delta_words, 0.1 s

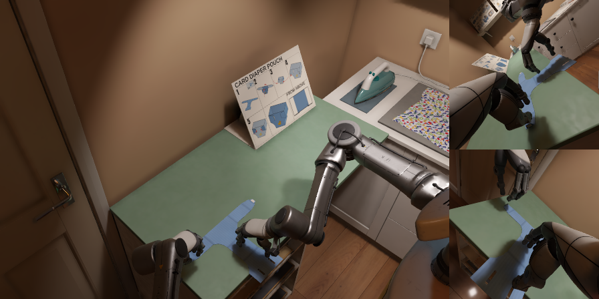R 98 1140 681, 6 100 -2, -84 6 55, 77, tips 11 6 134, 25 99 136, 6 99 135, -11 99 131. L -98 1118 640, 6 98 19, -64 19 -75, 16, tips 16 -36 133, 25 -68 135, 6 -69 135, -11 -69 131. Base. Camera 1190, 0 71 71, 100 0 0

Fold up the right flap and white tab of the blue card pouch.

R up 25 away 11 tipnear 2 ccw 6 tipright 2 close 18t502510500i500490500m500490500r500490500 L right 23 up 6 near 16 tipaway 7 ccw 2 tipright 3 open 4t500504500i500500500m500500501r500501500 B500500500
